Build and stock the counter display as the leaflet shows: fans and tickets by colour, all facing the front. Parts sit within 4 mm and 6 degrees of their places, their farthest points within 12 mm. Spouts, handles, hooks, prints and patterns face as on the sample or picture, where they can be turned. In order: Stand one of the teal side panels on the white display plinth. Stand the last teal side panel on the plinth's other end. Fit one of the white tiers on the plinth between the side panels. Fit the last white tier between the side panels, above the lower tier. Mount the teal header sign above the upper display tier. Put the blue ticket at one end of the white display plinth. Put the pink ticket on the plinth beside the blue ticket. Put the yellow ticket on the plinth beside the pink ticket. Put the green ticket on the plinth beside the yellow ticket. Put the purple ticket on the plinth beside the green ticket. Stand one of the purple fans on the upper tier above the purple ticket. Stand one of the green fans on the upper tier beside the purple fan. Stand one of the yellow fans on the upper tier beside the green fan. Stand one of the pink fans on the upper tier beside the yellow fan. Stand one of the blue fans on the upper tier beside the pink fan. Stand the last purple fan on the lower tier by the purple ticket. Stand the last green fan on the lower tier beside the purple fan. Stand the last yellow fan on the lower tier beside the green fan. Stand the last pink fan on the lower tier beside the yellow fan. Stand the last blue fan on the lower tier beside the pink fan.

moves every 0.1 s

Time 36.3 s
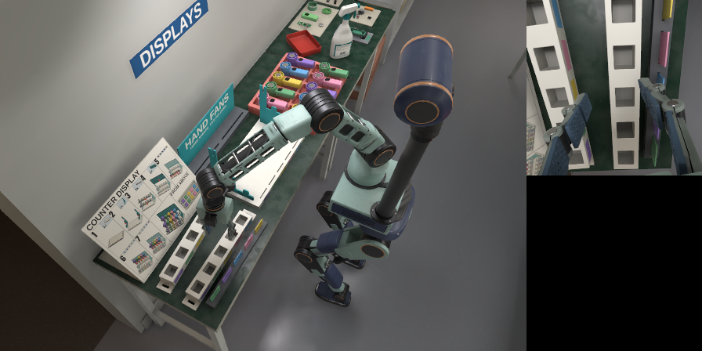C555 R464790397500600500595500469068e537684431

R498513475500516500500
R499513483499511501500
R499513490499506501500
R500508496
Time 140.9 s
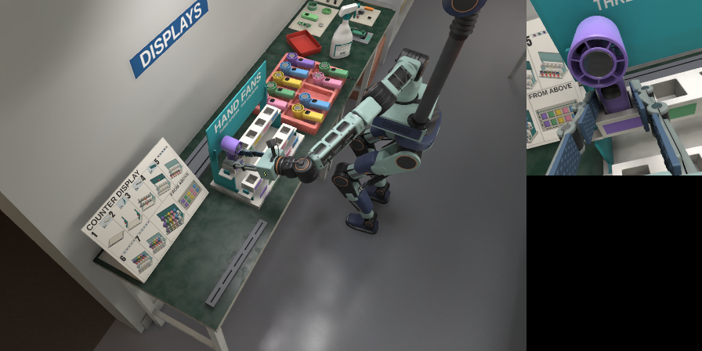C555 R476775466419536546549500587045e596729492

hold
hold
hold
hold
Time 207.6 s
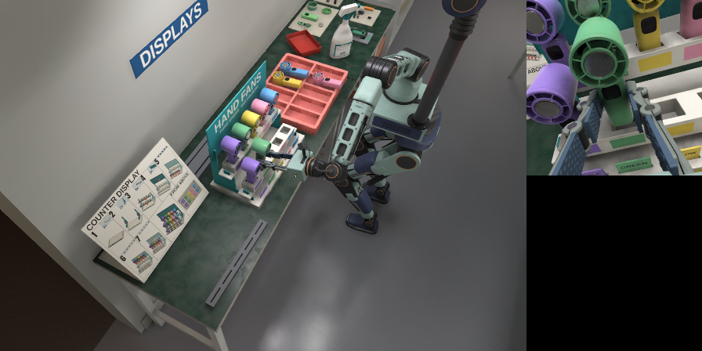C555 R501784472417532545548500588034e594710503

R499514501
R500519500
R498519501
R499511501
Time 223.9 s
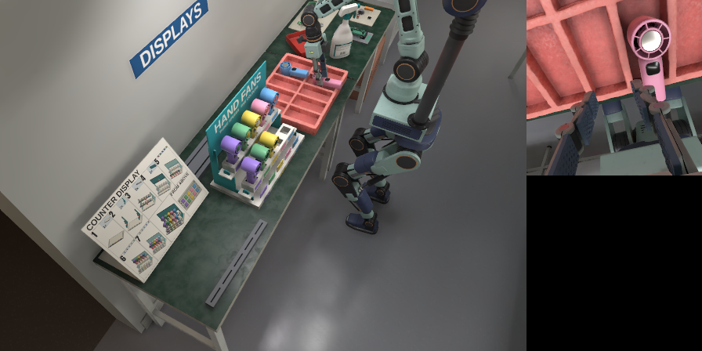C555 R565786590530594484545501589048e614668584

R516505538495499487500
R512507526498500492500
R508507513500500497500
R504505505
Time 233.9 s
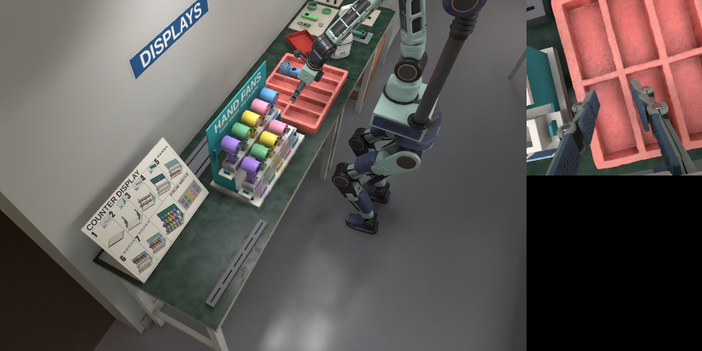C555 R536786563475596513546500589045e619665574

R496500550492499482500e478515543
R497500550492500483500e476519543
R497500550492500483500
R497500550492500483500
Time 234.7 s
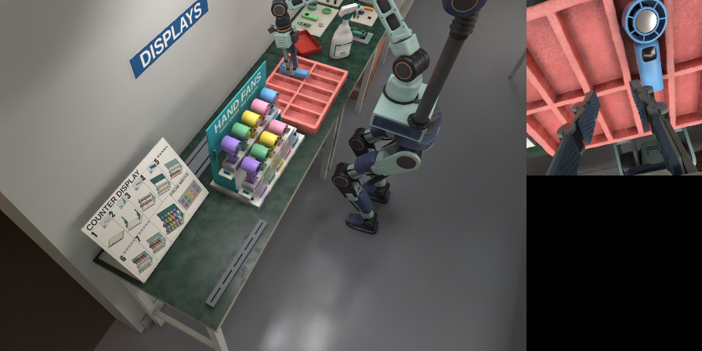C555 R533785603524596488545500589045e596689608

R502505543494499486500
R503508529497500492500
R502510516499500496500
R502506506
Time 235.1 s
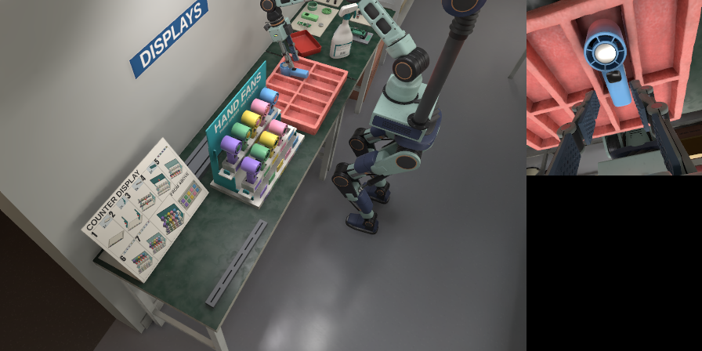C555 R533788620540589479544501590045e587702614

hold
R500500500
hold
R500501500
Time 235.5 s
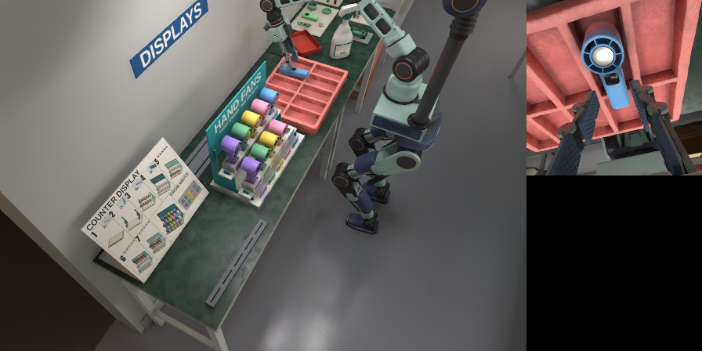C555 R533789620540589480544500590045e587702614

R502505499501500500500
R505510498e504500504
R508518496
R510524495
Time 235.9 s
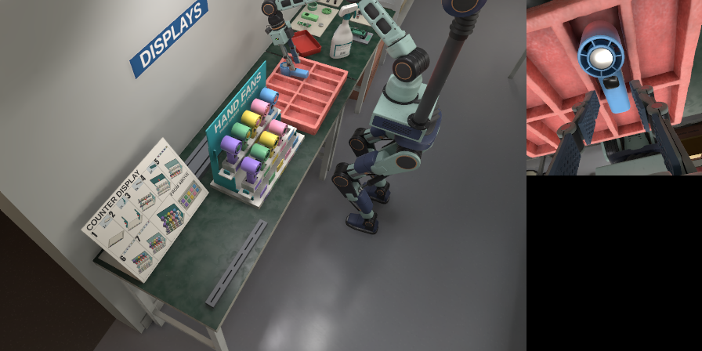C555 R535793619540589481544500590045e588702615

R509521495
R506514497
R503507499
hold
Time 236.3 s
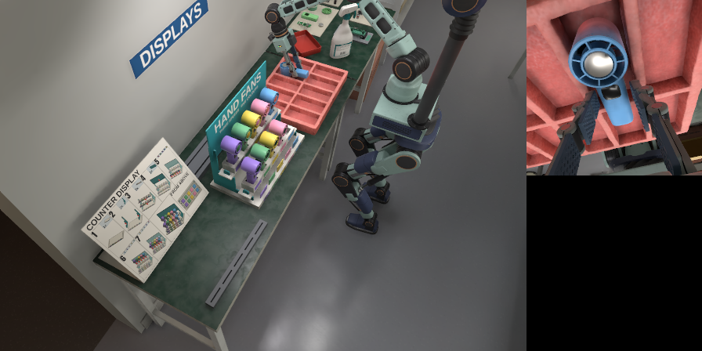C555 R538800618540589481544499590045e589703616

hold
R500499500500500500479
hold
hold
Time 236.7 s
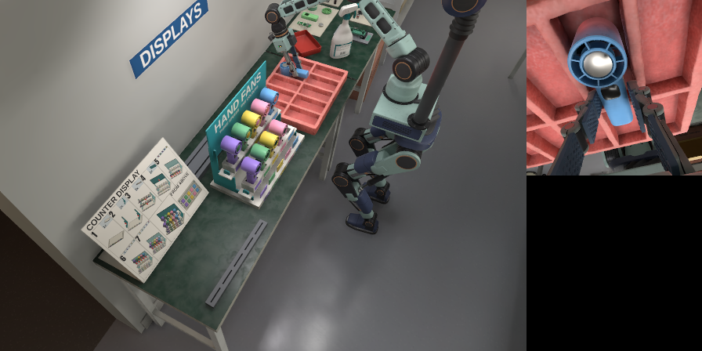C555 R538800618540589481544499590039e589702616

hold
hold
hold
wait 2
R500494499
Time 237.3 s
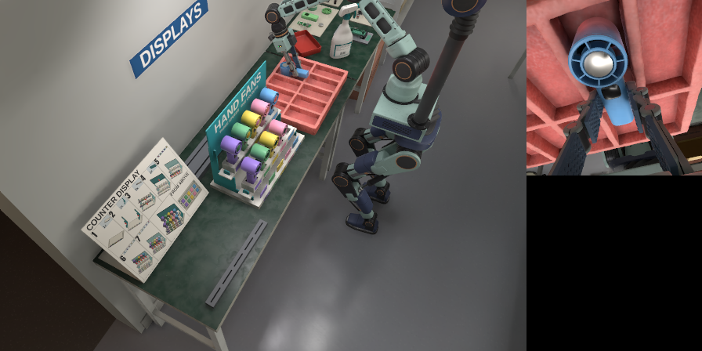C555 R538800618540589481544499590034e589702616

R499486499
R499478498501500501500
R499474495501500502500
R496479484503500506500
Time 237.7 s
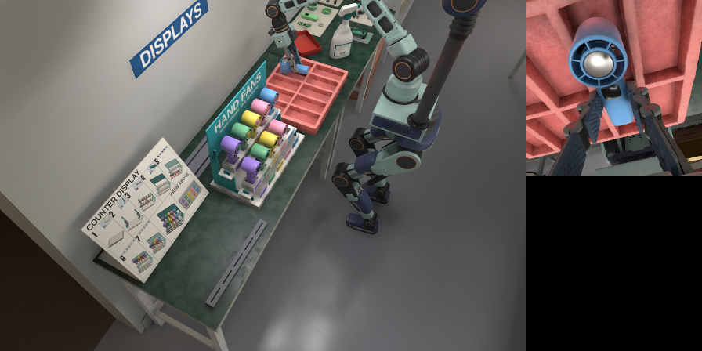C555 R538793617539590481544499590034e591698614

R493487473505500510500
R492492465507500513500
R492495462508500516500e525465476
R493496461508500517500e527467474
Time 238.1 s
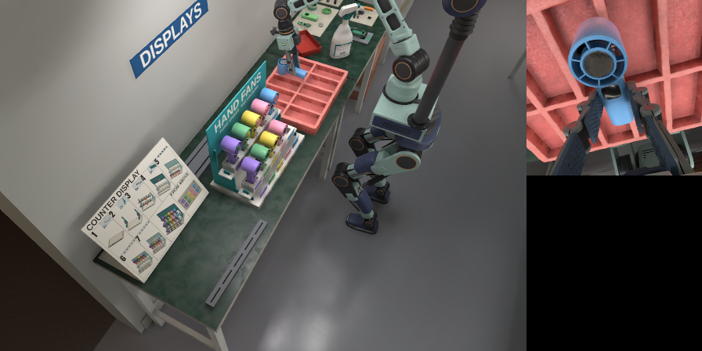C555 R535788603521597491544498590034e600684605

R494496461508500517500
R495496462508500517500
R496497462508500517500
R496496462508500517500
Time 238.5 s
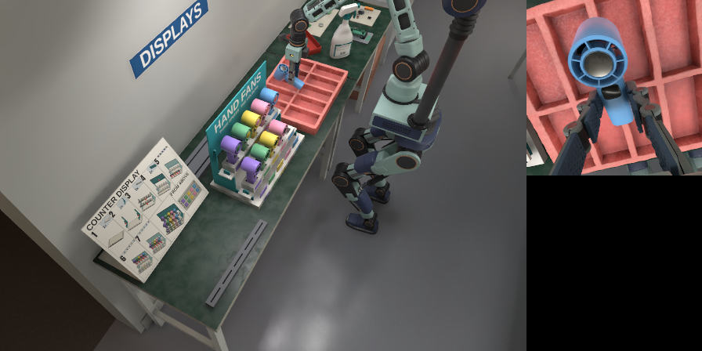C555 R533787588499600502545498589034e611671590

R497496461508500517500
R498495461508500517500
R499495461508500516500
R499495461508500516500
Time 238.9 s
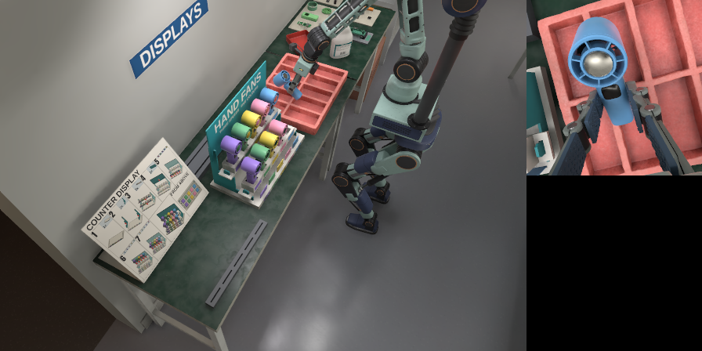C555 R532786570471594517545498589034e619665574

R500495461508501517500
R502494460508501517500
R502493460508500517500
R501493462508500517500
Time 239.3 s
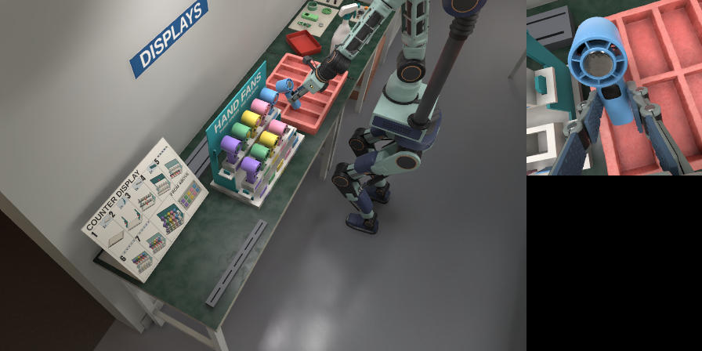C555 R533784553449581528546498589034e622664563

R500493462507500517500
R500493462507501517500
R501493461508501517500e463515479
R500494461508500517500e459520473
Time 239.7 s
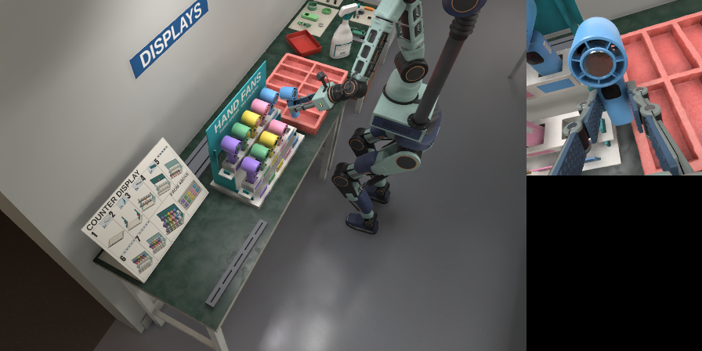C555 R534781537431562538547499588034e611668555

R498495461508500517500e461525465
R494497464508500516500
R490500469507500514500
R488504480504500510500
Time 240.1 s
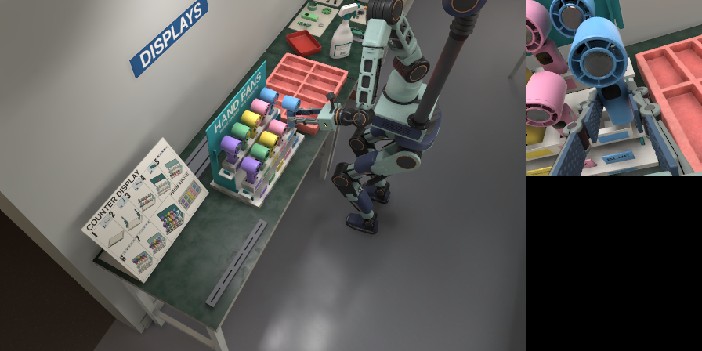C555 R531779521419539543547500588034e595680540

R489506490502500505500
R493503498
R498501500
hold
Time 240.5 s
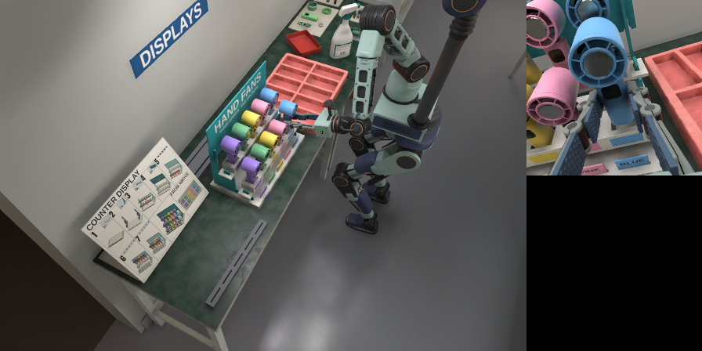C555 R528781518417535544547500588034e592684536

hold
R498503500
R496507500501501501500
R496510500
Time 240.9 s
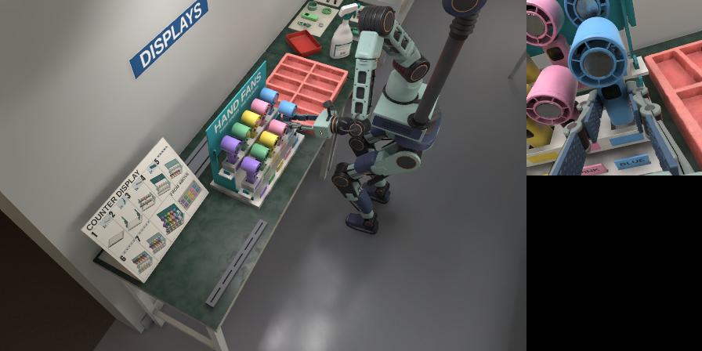C555 R528782518417535544547500588034e590685535

R498513499
R500515500
R500517500
R500515500
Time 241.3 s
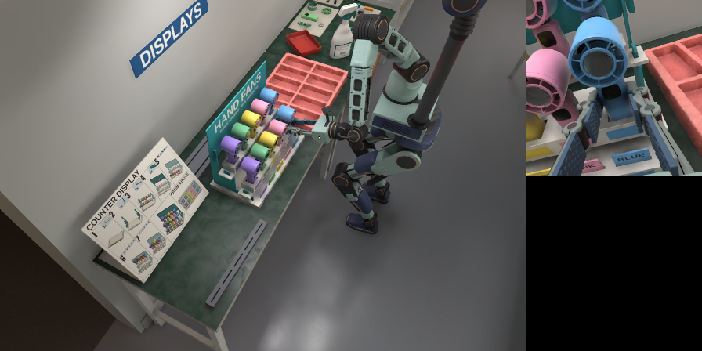C555 R527789518417534545548500588034e586690532

R501511500
R501506500
hold
R500500500500500499500
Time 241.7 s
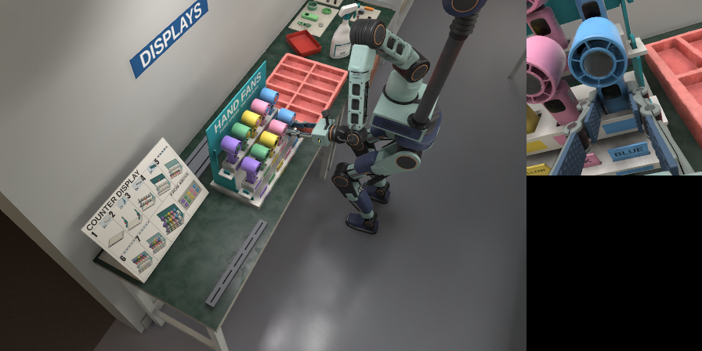C555 R527792518417534545548500588034e585693531

hold
hold
R500501500500500500511
hold
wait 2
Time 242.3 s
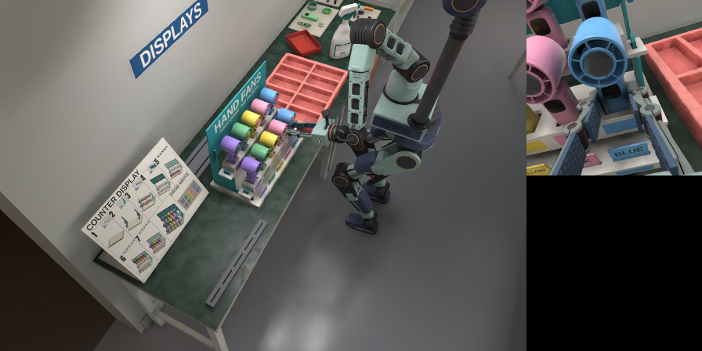C555 R527792518417534545548500588034e585692531

hold
hold
hold
hold
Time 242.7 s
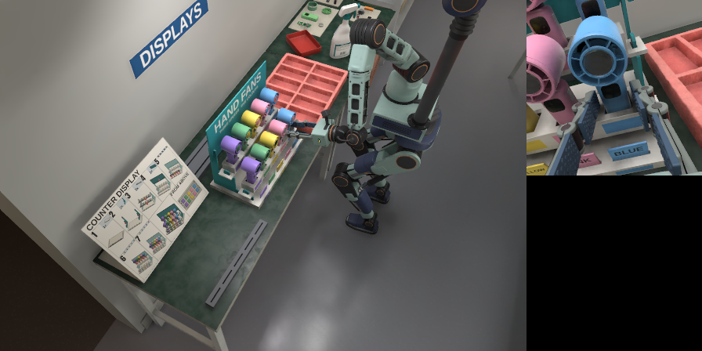C555 R527792518418534545548500588045e585693531

hold
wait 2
R505498498
R511495494
R518492490
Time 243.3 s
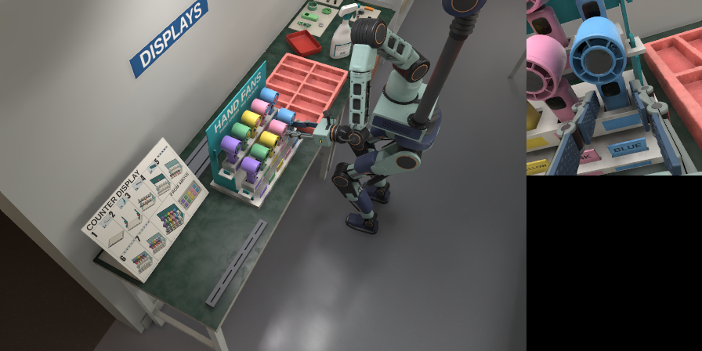C555 R529791517418534545548500588045e586692530

R524489487500500500540
R529485484500500500540
R530481483500500500540
R529477483500500500540
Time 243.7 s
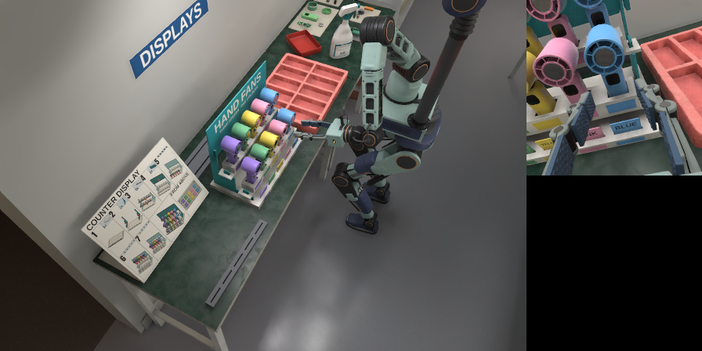C555 R541785511417534544547500588064e592688527

R525476486500501500540e515488500
R518482491500501500540
R510489494500500500540
R504496497501500500533
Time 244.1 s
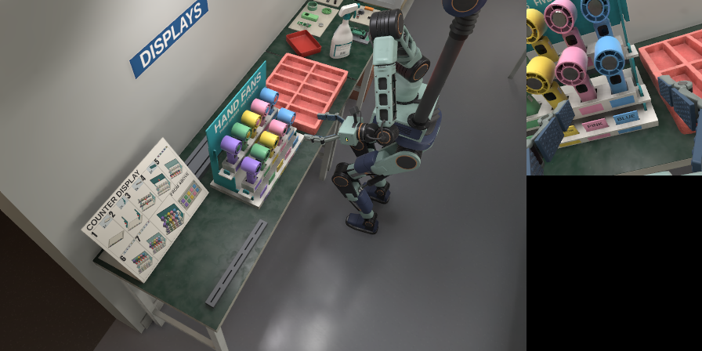C555 R549777506417535545547500588120e598683528

R501499499
R500500500
hold
hold
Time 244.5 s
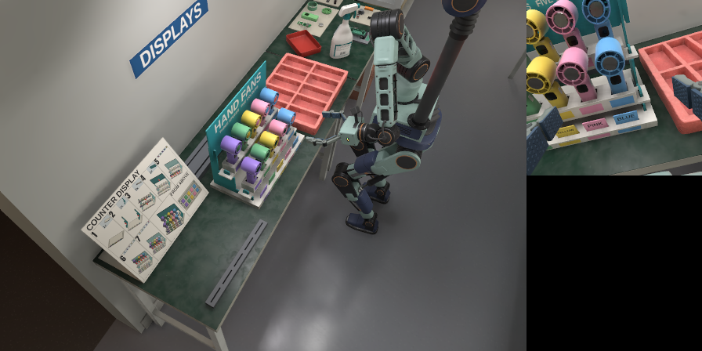C555 R549777506417534545548499588138e598683527

hold
hold
hold
hold
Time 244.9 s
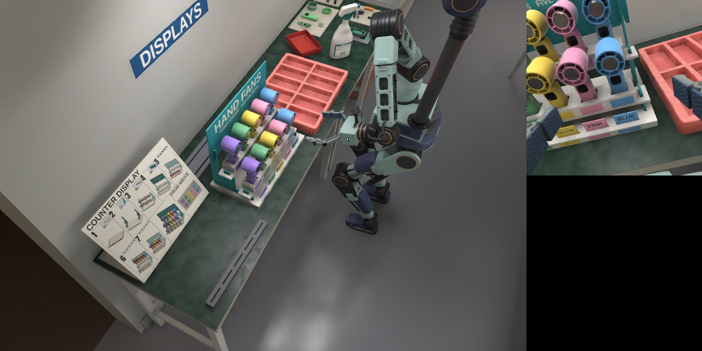C555 R549777506417534545548499588138e598683527

hold
hold
hold
hold
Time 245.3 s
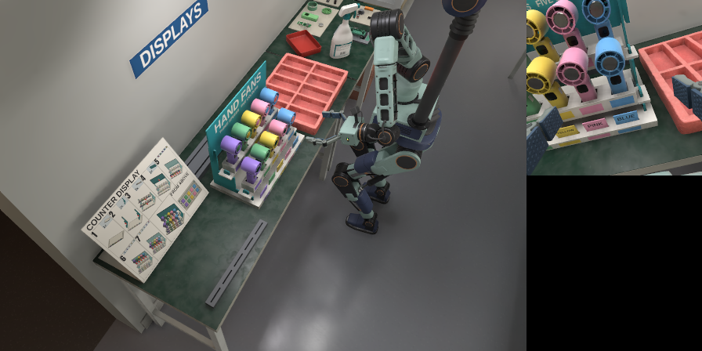C555 R549777506417534545548499588138e598683527

done
